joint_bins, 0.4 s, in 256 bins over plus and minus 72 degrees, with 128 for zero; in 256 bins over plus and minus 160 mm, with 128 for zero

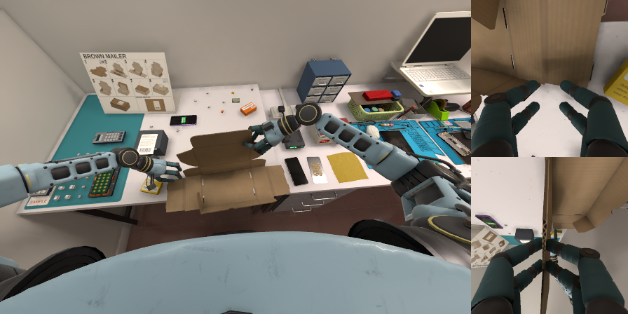R joints 37 52 -51 107 100 -60 -151, 435 -79 1007, 0 77 -64, -100 -4 -4, 0, tips 19 -13 128, 19 0 124, -19 -1 127, -19 -13 129. L joints 73 63 -115 97 105 -34 -67, 416 236 843, 6 -44 -89, -5 89 -45, 30, tips 19 23 131, 19 -23 131, -19 -23 131, -19 23 131. Torso joints 801. Base. Camera 119 -5 1484, 49 -4 -87, -8 -100 0

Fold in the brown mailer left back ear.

128 128 128 128 128 128 128 0 128 128 128 128 128 128 128 128 128 128 128 128 132 134 115 152 84 141 171 69 128 128 128 128 128 128 128 128 128 128 128 128 129 128 128 128
